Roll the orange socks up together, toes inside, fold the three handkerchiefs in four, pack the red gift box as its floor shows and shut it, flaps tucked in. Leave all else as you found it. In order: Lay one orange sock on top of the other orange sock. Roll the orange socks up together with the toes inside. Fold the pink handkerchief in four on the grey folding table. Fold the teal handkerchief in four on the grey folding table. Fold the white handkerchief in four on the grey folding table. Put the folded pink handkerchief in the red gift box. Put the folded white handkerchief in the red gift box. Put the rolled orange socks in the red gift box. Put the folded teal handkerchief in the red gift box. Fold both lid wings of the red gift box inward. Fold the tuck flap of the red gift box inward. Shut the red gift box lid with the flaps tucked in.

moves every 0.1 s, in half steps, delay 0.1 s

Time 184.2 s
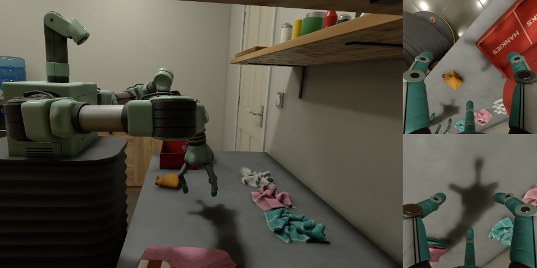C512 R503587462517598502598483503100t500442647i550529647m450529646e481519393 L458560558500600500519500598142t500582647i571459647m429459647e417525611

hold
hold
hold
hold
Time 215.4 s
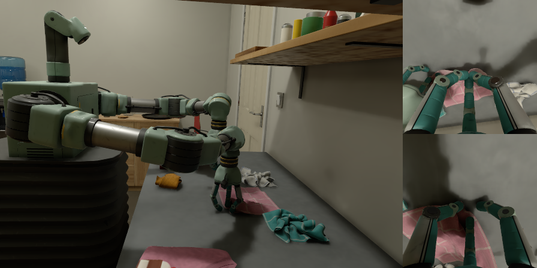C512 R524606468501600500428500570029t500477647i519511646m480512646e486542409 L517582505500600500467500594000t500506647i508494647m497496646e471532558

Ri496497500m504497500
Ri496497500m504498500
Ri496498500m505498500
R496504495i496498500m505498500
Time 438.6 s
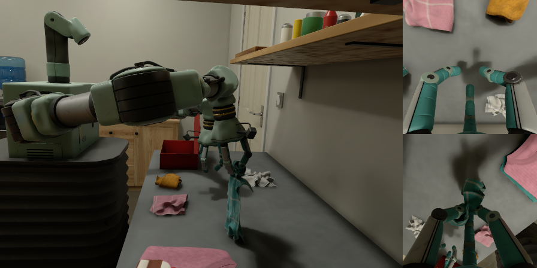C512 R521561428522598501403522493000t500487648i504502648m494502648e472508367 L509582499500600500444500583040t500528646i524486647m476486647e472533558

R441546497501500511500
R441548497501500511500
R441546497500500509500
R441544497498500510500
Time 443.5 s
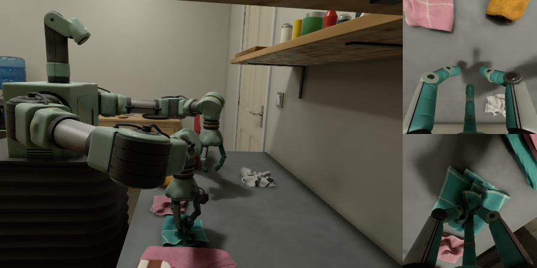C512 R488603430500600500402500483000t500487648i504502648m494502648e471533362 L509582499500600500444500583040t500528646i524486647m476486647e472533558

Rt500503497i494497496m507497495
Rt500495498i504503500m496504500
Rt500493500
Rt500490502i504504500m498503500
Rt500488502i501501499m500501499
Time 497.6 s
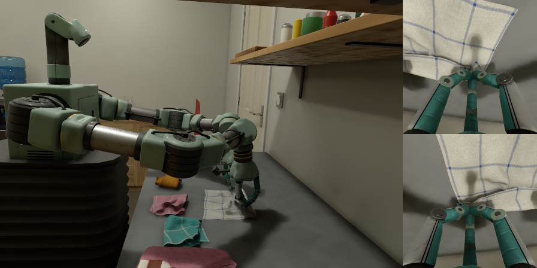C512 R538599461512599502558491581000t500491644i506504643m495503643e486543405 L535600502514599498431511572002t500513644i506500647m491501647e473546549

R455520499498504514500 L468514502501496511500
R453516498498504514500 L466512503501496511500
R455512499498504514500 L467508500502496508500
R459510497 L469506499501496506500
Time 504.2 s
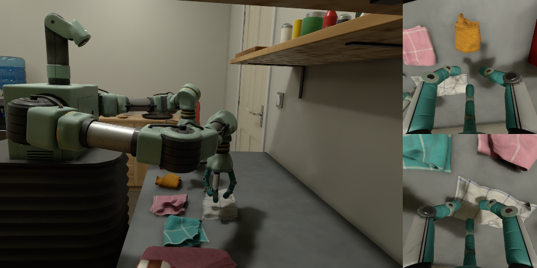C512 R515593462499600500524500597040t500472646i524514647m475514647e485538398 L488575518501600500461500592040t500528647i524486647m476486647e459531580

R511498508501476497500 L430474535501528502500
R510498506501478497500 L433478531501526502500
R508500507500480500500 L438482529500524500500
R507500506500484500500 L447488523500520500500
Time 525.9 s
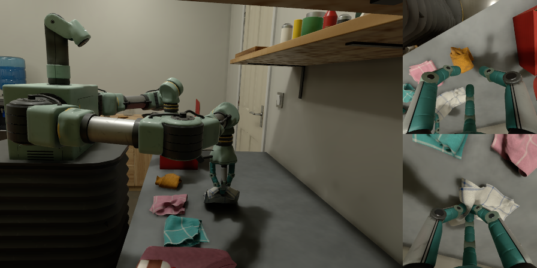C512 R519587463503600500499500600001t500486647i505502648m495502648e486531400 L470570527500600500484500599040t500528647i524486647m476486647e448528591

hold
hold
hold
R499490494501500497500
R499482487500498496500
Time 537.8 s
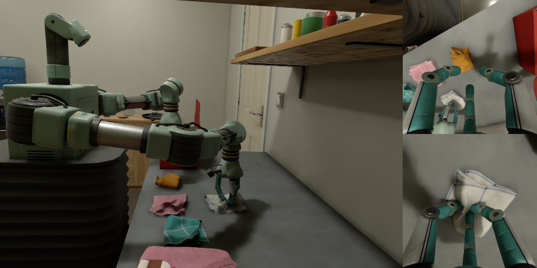C512 R526603477501600500488500599017t500471649i509505648m491505647e486541418 L470570527500600500484500599040t500528647i524486647m476486647e448528591

Rt500489501
Rt500489500
Rt500490499i500500499
Rt500490499
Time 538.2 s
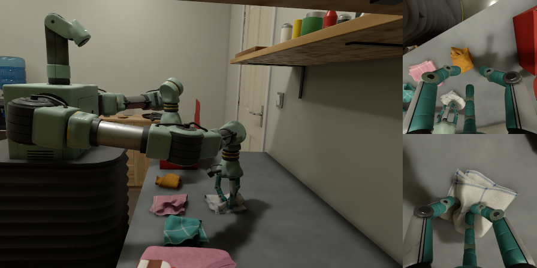C512 R526603477501600500488500599026t500457650i509505647m491505647e486541418 L470570527500600500484500599040t500528647i524486647m476486647e448528591

Rt500490499
Rt500489498
Rt500490498
Rt500493498
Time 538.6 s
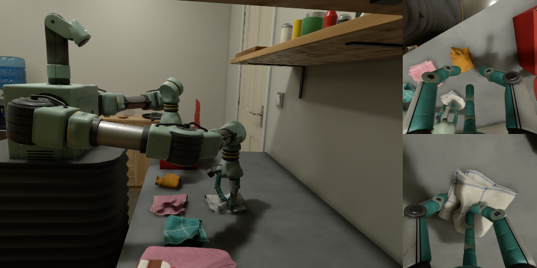C512 R526603477501600500488500599035t500444648i509505646m491505647e486541418 L470570527500600500484500599040t500528647i524486647m476486647e448528591

R496488497 L499498494
R498474496500498500500 L499498489
R498456496501496502500 L500498480
R498442492501490502500 L501500469
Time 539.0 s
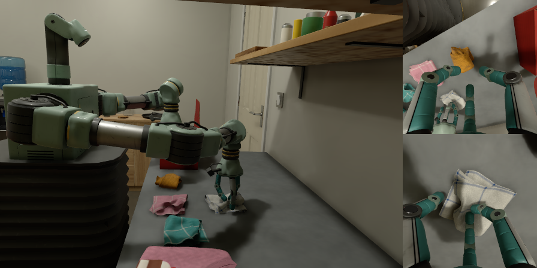C512 R526602477501600500487500599038t500439647i509505646m491505647e486540418 L470571526500600500484500599040t500528647i524486647m476486647e448528591

R494432483501482502500 L503504454
R492428468500470500500 L504510443
R489436457500462500500 L503514437500502500500
R485446445500456500500 L503516437
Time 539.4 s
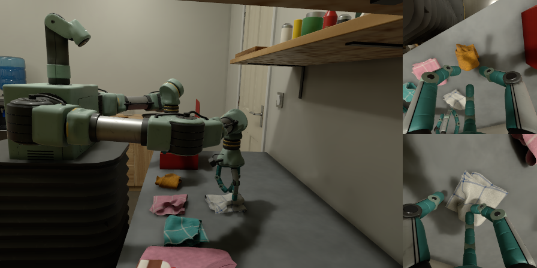C512 R526592475500600500477500597038t500439646i509505646m491505647e487534416 L471572520500600500484500599040t500528647i524486647m476486647e453529586

R484456441500454500500 L502518439500504500500
R480462439500452500500 L502520444
R479468437500452500500 L503522445
R478472435500452500500 L502520448500502500500
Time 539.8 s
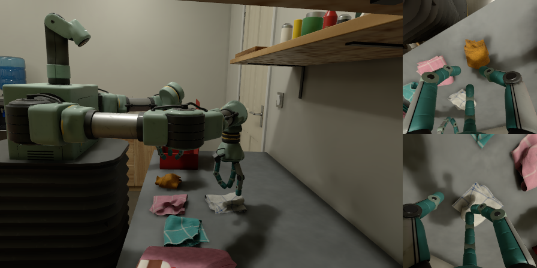C512 R523585466500600500454500589038t500439646i509505646m491505647e487528406 L471575510500600500486500599040t500528647i524486647m476486647e460531578

R480476434500452500500 L504520447500502500500
R478478435500452500500 L504520447500504500500
R477480433498452501500 L503522445
R477482431498452501500 L503522445500504500500
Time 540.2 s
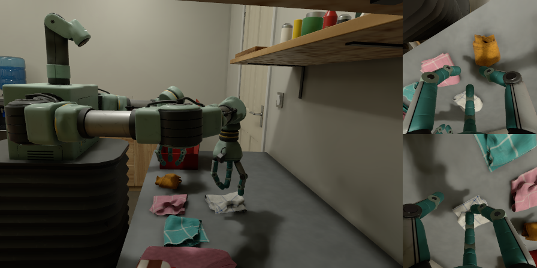C512 R521582457500600500435500576038t500439646i509505646m491505647e485524396 L472578504500600500487500599040t500528647i524486647m476486647e465534571

R474484430500452500500 L503522445
R473484429500452500500 L502522448500504500500
R472486427500452500500 L502522448
R470486428501452502500 L502520448499504498500
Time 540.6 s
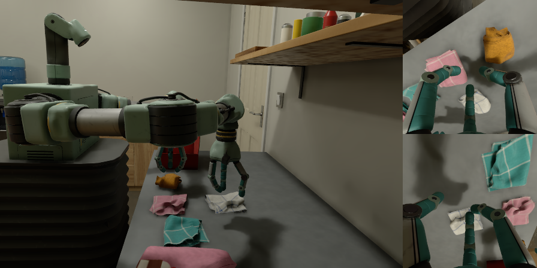C512 R517580445500600500416500554038t500439646i509505646m491505647e482521385 L473582494500600500489500599040t500528647i524486647m476486647e469537563

R470488426501452502500 L503520450499504498500
R470488426500452500500 L503520450
R468492427500454500500 L503520454500504500500
R470494432500458500500 L503520459500504500500
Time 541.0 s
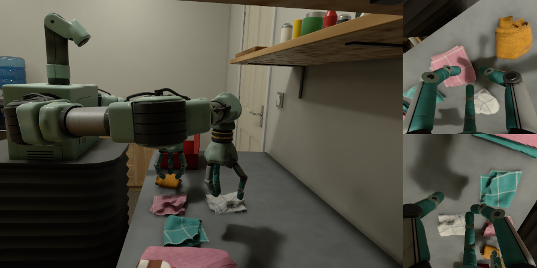C512 R513578434500600501405500531038t500439646i509505646m491505647e477518374 L474586486500600500491500600040t500528647i524486647m476486647e472539556

R475494443500466500500 L502516466
R480496457498474501500 L501512475
R485498474498482501500 L499506485
hold
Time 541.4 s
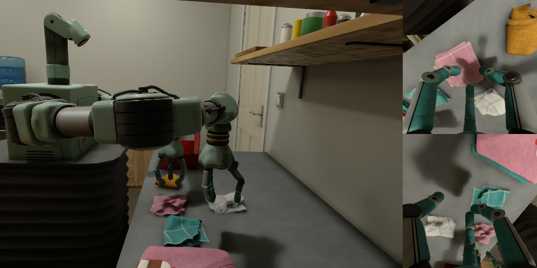C512 R509578425500600501401500514038t500439646i509505646m491505647e472517365 L474588481500600500493500600040t500528647i524486647m476486647e474541550

hold
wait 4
R499496503 L497498504
R500496504
hold
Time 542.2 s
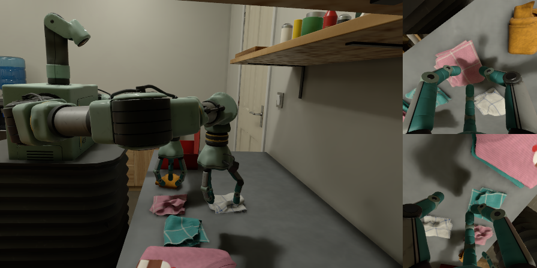C512 R509578424500600500401500510038t500439646i509505646m491505647e471517364 L474589480500600500493500600040t500528647i524486647m476486647e474542549

hold
hold
hold
Lt500512501i496502501m504502501
Lt500515502
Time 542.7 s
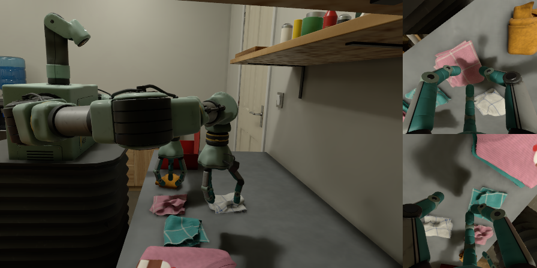C512 R509578424500600500401500510038t500439646i509505646m491505647e472517364 L474589480500600500493500600040t500528647i524486647m476486647e474542549

Lt500515502i496502501m504502501
Lt500514501i496503501m504503501
Lt500512499i496503501m504503501
Lt500511498i495503500m505503500
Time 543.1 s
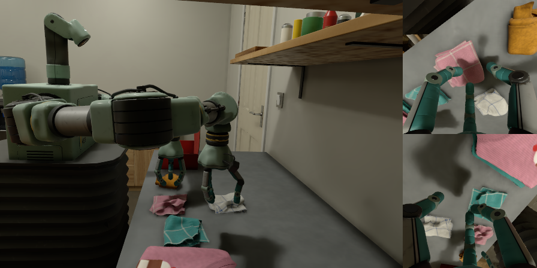C512 R509578424500600500401500510038t500439646i509505646m491505647e472517364 L474589480500600500493500600046t500546649i520488648m480488648e474542549

Lt500509498i494503499m506503499
Lt500506499i493504499m507503499
Li493504498m507504498
hold
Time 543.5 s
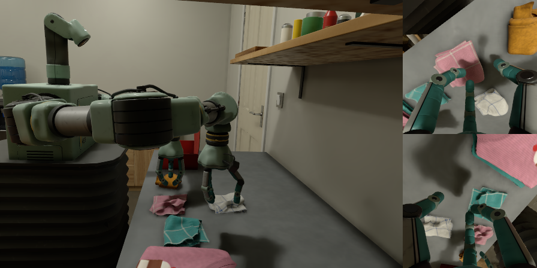C512 R509578424500600500401500510038t500439646i509505646m491505647e472517364 L474589480500600500493500600044t500558647i514492648m486492648e474542549

Lm503502499
hold
hold
L497502499500502500500
L498508496500506500500i499500500
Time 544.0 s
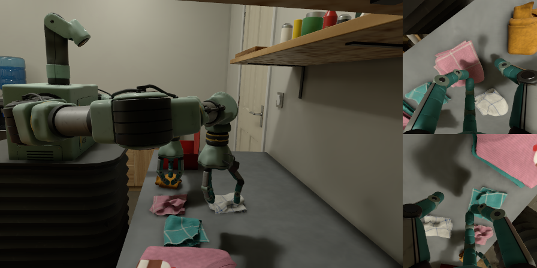C512 R509578424500600500401500510038t500439646i509505646m491505647e472517364 L474589480500600500493500600037t500559647i509495647m491495647e474542549

L498516492497508499500
L497524488497510499500
L498532486497512499500
L496538486497512499500
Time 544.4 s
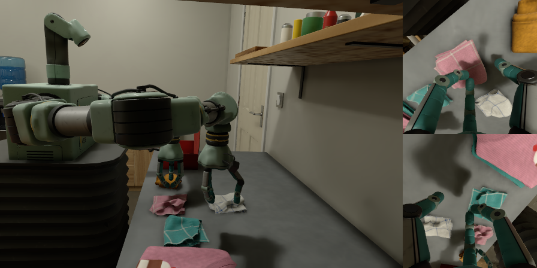C512 R509578424500600500401500510038t500439646i509505646m491505647e472517364 L474592479500600499497501600037t500559647i509495647m491495647e474543549

L497542488497510499500
L498542490497508499500
R496496502 L497540495498506501500
L498538496
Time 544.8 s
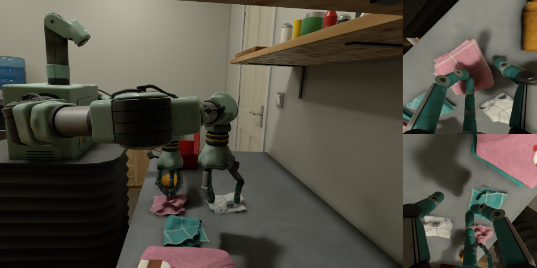C512 R509578424500600500401500510038t500439646i509505646m491505647e472517364 L474598477500600498502502600037t500559647i508495647m491495647e474547547

L497530499498502501500
L497524499
hold
L498506501
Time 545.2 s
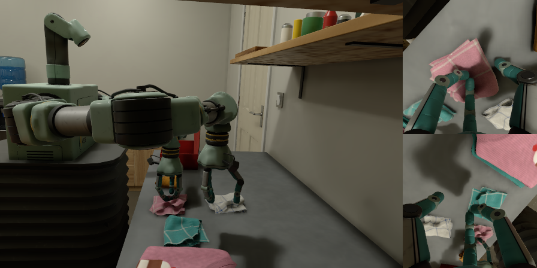C512 R509578424500600500401500510038t500439646i509505646m491505647e472517364 L474603476500600498503502600037t500559647i508495647m491495647e473551547

hold
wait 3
L498500501
hold
L498502501
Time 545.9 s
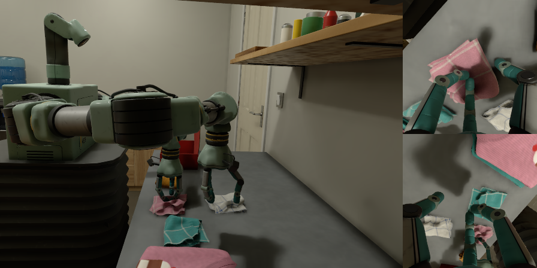C512 R509578424500600500401500510038t500439646i509505646m491505647e472517364 L474604476500600497503503600037t500559647i508495647m491495647e472552547

hold
L496502502
L496502502
L496504502
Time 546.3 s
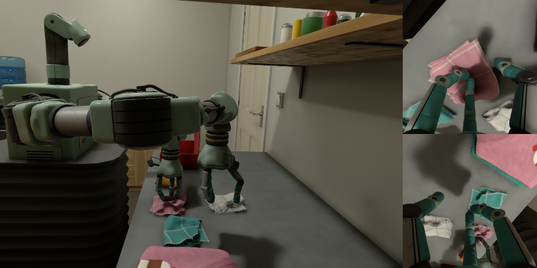C512 R509578424500600500401500510038t500439646i509505646m491505647e472517364 L474605476500600497503503600037t500559647i508495647m492495646e472552547

hold
L498502501
L499502503
L498502501
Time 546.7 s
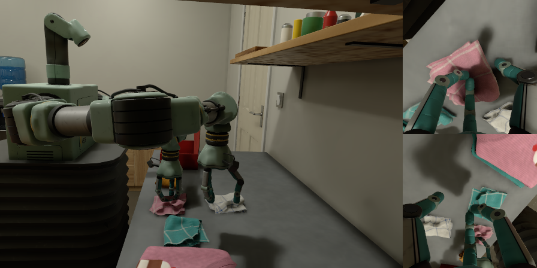C512 R509578424500600500401500510038t500439646i509505646m491505647e472517364 L474606476500600497503503600037t500559647i508495647m492495646e472553547

L498502501
L498502501
L498502501
L498504501
hold
L498498501
hold
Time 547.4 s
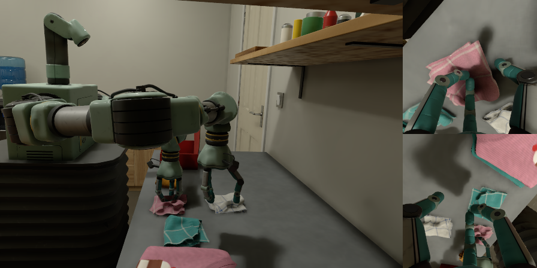C512 R509578424500600500401500510038t500439646i509505646m491505647e472517364 L474606476500600497503503600036t500559647i508495646m492496646e472553547

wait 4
L499498503501500497500
L499500503
hold
L498500501502500499500
hold
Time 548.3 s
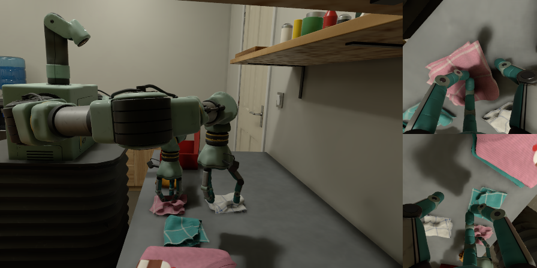C512 R509578424500600500400500510038t500439646i509505646m491505647e472517364 L474606476500600498503502600036t500559647i508495647m492495646e472553547

hold
hold
Lt500488500
hold
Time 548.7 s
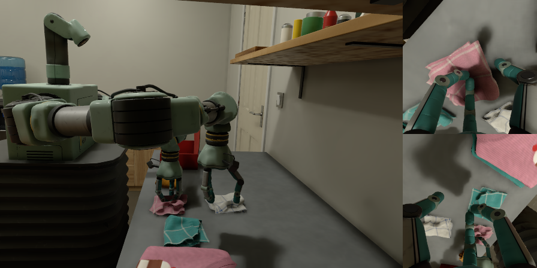C512 R509578424500600500401500510038t500439646i509505646m491505647e472517364 L474606476501600499504501600036t500559647i508495646m492495646e472553547

Lt500490500
hold
hold
hold
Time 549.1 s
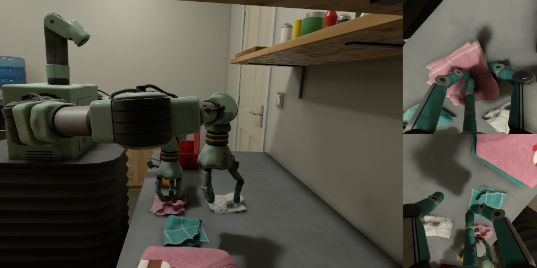C512 R509578424500600500401500510038t500439646i509505646m491505647e472517364 L474606476501600499504501600028t500547647i508495647m492495646e472553547

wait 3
Lt500488500
hold
Lt500489499
hold
Lt500498500
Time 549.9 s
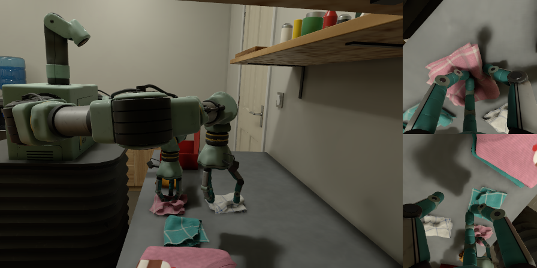C512 R509578424500600500401500510038t500439646i509505646m491505647e472517364 L474606476501600499504501600021t500536647i508495647m492495646e472553547

hold
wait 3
Lt500491500
hold
Lt500491500
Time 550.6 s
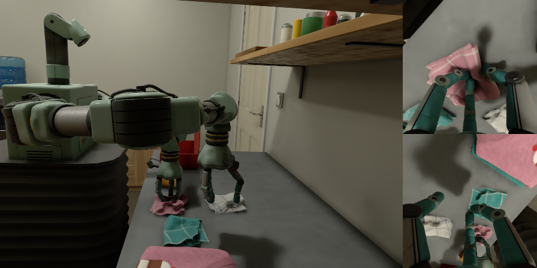C512 R509578424500600500401500510038t500439646i509505646m491505647e472517364 L474606476501600499503501600016t500529647i508495647m492495646e472553547

hold
hold
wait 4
Lt500494499i496503500m504502500
hold
